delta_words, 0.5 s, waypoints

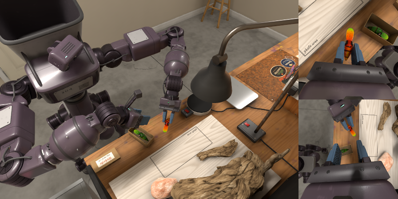R -48 675 467, 62 68 40, 67 -19 -72, 44. L 67 808 540, -17 73 -66, -96 4 29, 22. Camera 882, -2 77 64, 100 3 0

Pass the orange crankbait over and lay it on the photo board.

R right 45 down 5 away 10 tipaway 1 ccw 12 L right 10 up 70 away 15 tipnear 2 cw 6 tipright 6 close 5
